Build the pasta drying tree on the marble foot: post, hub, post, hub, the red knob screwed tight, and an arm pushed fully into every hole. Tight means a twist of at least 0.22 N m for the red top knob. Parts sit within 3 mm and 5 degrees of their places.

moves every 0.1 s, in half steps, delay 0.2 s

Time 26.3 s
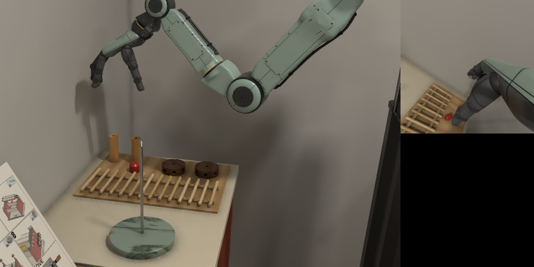C521 R444588594500600500402500518115t519487648i527625649m505626650r484626645e537583568

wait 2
Ri501500500m501500500r500488501
Ri502500500m502500500r500451492
Ri503500500m502500500r502431465
Rm502500500r503443438
Rr504475447
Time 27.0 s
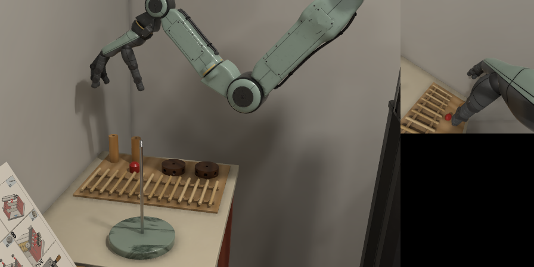C521 R444588594500600500402500518115t519487648i529625649m507626650r483573633e537583568

hold
Rr500500492
Ri500499500
R498510510498506501500t500504501i500494501m500496500
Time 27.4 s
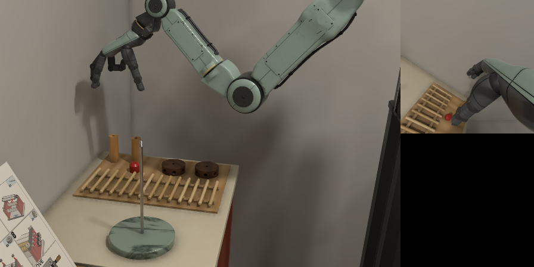C521 R444588594500600500402500518115t519487647i530625649m508626650r487548580e537583568

R493528527492516506500t500507501i500491501m500493500
R492546543487524509500t500509501i500489500m500490500
R490554551485530511500t500510500i500490500m500490500
R489560555485532511500t500510500i500490500m500490500
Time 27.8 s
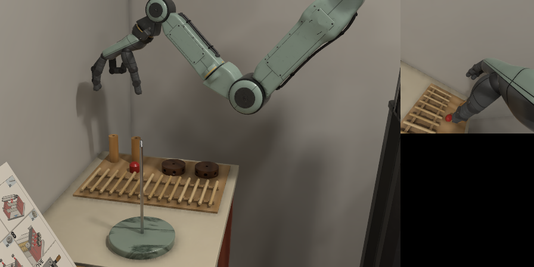C521 R442594599496600495404497528103t520494649i530614650m508618650r487548580e540585569

R489562555485532513500t500510500i500490500m500490500
R489562555485532513500t500510500i500490500m500489500
R489562553487532511500t500511500i500490500m500489500
R489562553487532513500t500511500i500490500m500489500
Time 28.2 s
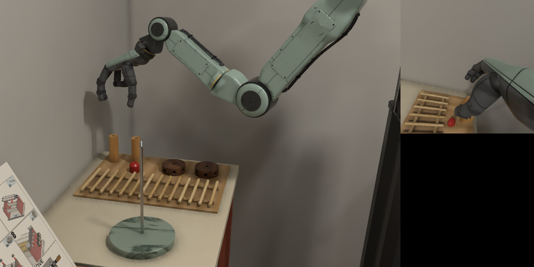C521 R440605609487598486412495548080t520506649i530603650m508607650r487548580e544587570

R489562553487532513500t500510500i500495500m500490500
R490564551487534513500t500503500i500496500m500495500
R491564547487534513500t500502500m500497500
R492566543487532511500t500499500i500499500m500499500
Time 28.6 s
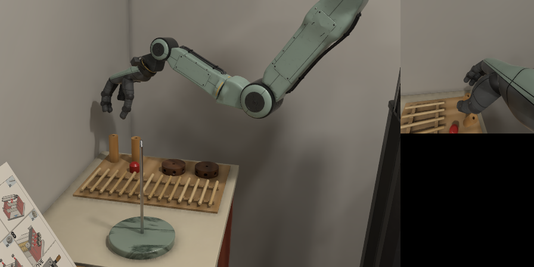C521 R437618620474594479427495568055t520519649i530593650m508593650r487548580e547589572

R492566541487532511500t500505499i500497499m500496499r500500499
R492562533487530511500t500501500i501500500m500499500r500501500
R494556523489526510500t500502500i500499500m500499500
R499536512494518507500i500501500m500501500r500500501
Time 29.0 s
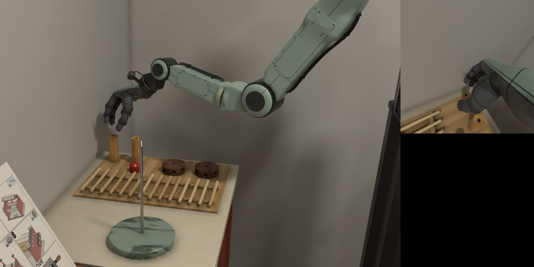C521 R434633630462589476445499584050t520521648i530589650m508590649r487548579e548589574

R501514504m500501500
R500502500
hold
hold
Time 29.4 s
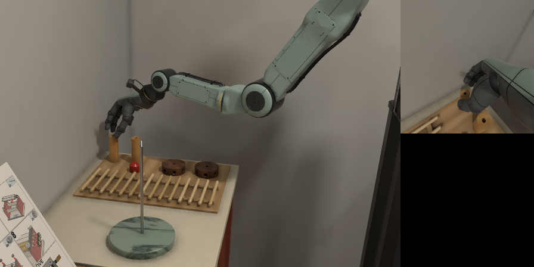C521 R433639632456587477454500589050t520521649i531590650m508590650r487548580e548589574

R500512500
R498528500
R498538500
R500540500
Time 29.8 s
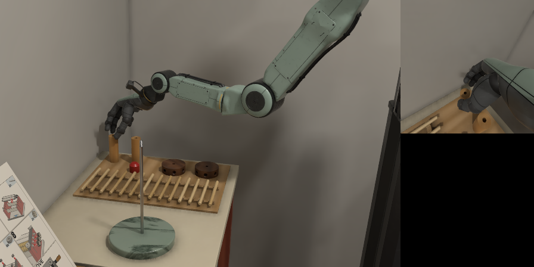C521 R433641632456587477454500589050t520521649i531590650m508591650r487548580e548589574

R500538500
R500534500
R500522500
hold
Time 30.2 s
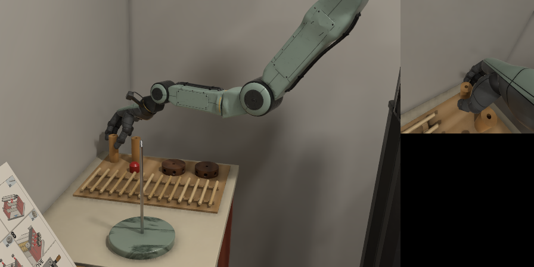C521 R433650632456587477454500589050t520521649i531590650m508591650r487548580e547588575

R500500500
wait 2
Rt500504500i500497500m500497500
Rt500505500i500496500m500495500
Ri500496500
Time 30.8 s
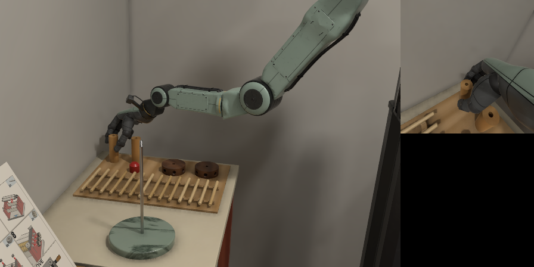C521 R433651632456587477454500589050t520522649i531590650m508591650r487548580e547587575

Rt500504500i500496500m500495500
Rt499504500i500496500m500496500
Rt499504500i500496500m500496500
Rt500504500i500496500m500496500
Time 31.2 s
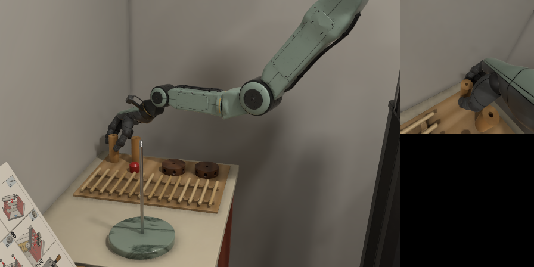C521 R433651632456587477454500589037t520528649i531584650m508583650r487548580e547587575

Rt500504500i500496500m500496500
Rt500504500i500496500m500496500
Rt500505500i500496500m500496500
Rt500499500i500496500m501500500
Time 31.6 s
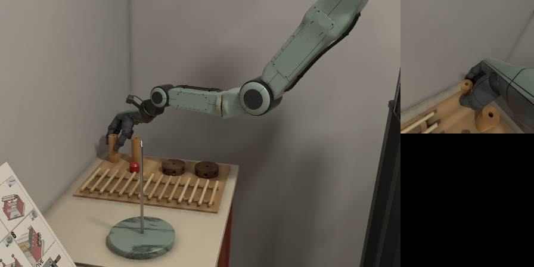C521 R433651632456587477454500589028t519532649i530579650m508579650r487548580e547587575

Rt500499500i500496500m500501500
Rt500507498i500499499m500497499r500500499
Rt502519495i499496498m499492497r500500497
R500492500t502520495i499494498m500491497r500500496
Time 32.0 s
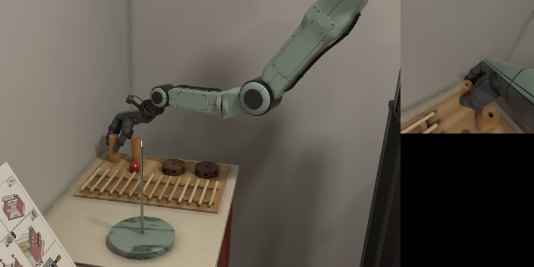C521 R433651632456587477454500589027t519531649i531576650m508579650r487548580e547587575

R500476500i499493498r500500496
R500466500m500490496r500500496
R500462498t501517495i499492498r500500497
R500462498m499489496r500500497
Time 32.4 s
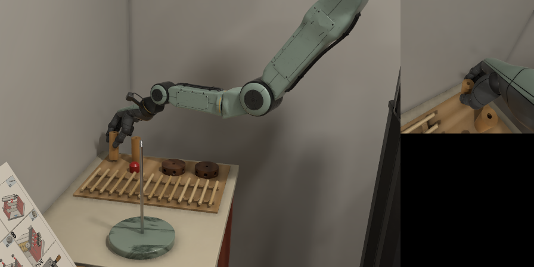C521 R433648632456587477454500589022t520536648i531576649m508578650r487548575e547588574

R500466500t501518495r500501497
R500478500r500501497
Rt501519494r500501497
Ri499492498m500489496r500501497
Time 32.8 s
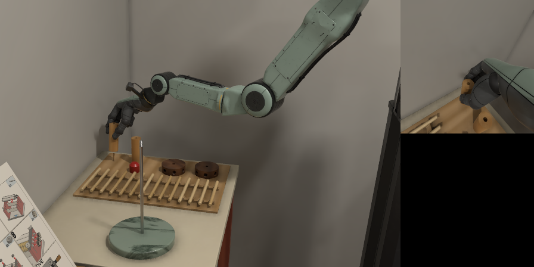C521 R433641632456587477454500589022t520536648i531575649m508578650r487549571e548589574

Rt501520494m500488496
Ri498491497r499502499
R503488488500498500500t501521493m499487495
R507472469500492500500
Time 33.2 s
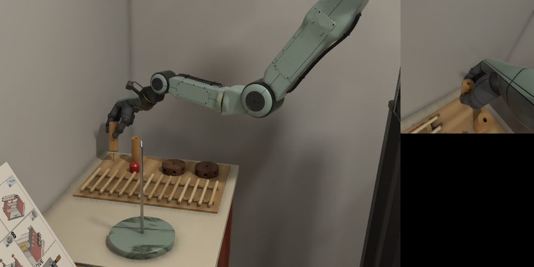C521 R433640632456587477454500589021t520536648i531575650m508578650r487551568e548589574

R515458444502486500500t502522493i499491497
R521446423502484500500t502523493i499490497
R523440411502482500500
R526440410502480500500
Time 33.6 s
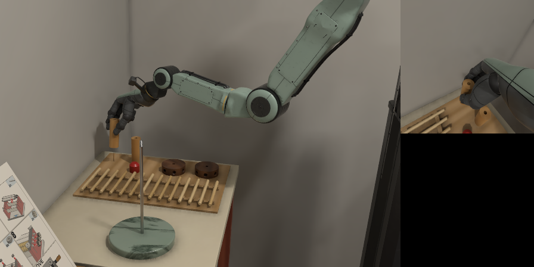C521 R436632621457587475447499585021t520536648i531575649m508578650r486552568e554593568

R526442410500478500500
R526442410500478498500
R527442412500478498500
R528442410500478500500
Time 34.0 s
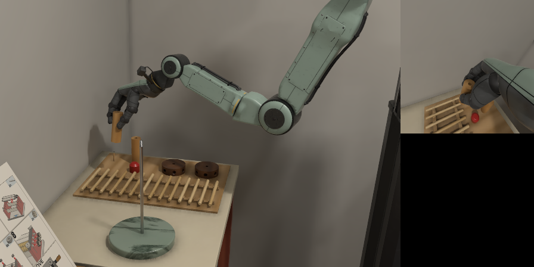C521 R442619601461587471435497576021t520537648i531575649m508578650r486552568e561597561

R528442408500478500500t501522493m500486494
R528442408502478499500
R530444409502478499500
R530446409500480498500
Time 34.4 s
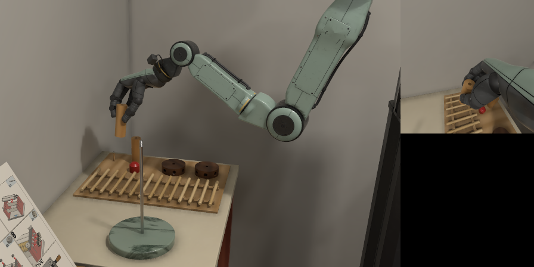C521 R449606581466588467424495565021t520537648i531575649m508578650r486552568e565599556

R531448407499480498500
R529450406500480498500
R529452404500482500500
R530454402500482498500
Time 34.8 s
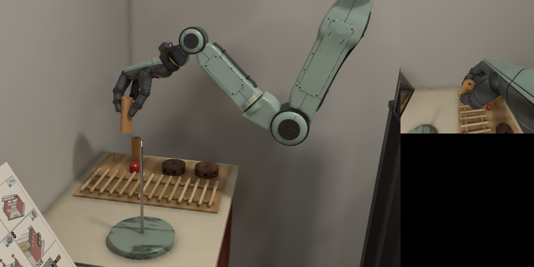C521 R456595561471589464416495554021t520537648i531574649m508578650r486552568e565600552

R530456402500482498500
R528456402500484498500
R528460400499484498500
R529464398500484498500
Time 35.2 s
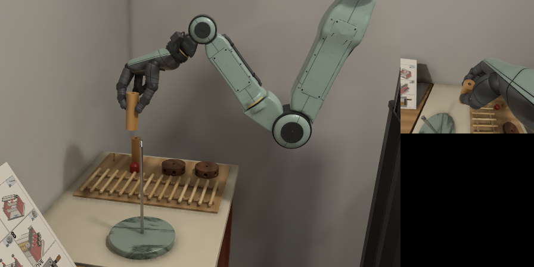C521 R463585539476589462410495544021t520537648i531574649m508578650r486552568e564600547

R527472404500486500500
R524482415500488500500
R516500442
R506520475498496500500
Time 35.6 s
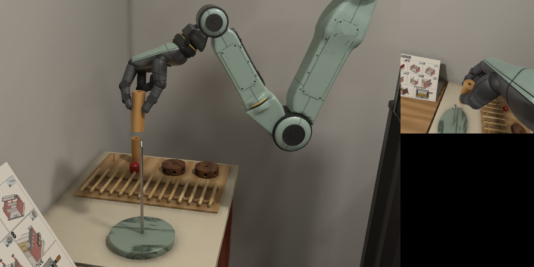C521 R468579521480590461407494536021t520537648i531574649m508578650r486552568e562599542

R501524496
hold
hold
hold
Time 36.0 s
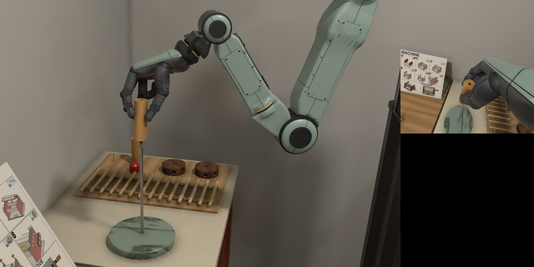C521 R470583515481590460406495533021t520537648i531574649m508578650r486552568e565600540

R500500500500498498500
R498498500507498496500
R499498498514500495500
R499498498511500497500
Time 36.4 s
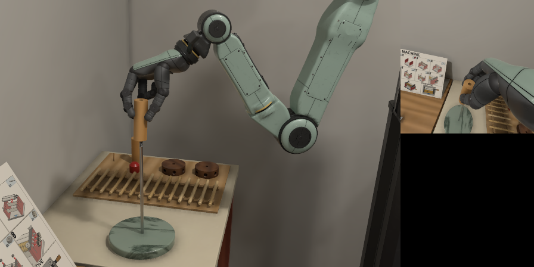C521 R470582516483591461405496532021t520537648i531574649m508578650r486552568e564600540

R500500498
Rt500522493
hold
hold
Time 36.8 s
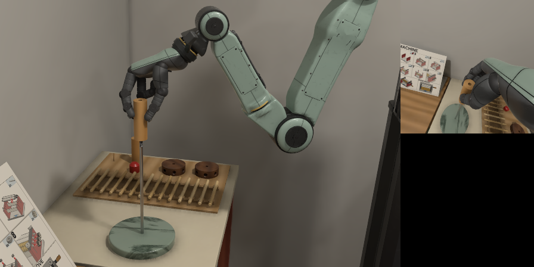C521 R470582515484593466405495532021t520537648i531574649m508578650r486552568e562599539

R500504502
R501508502
R502510500
R500512500
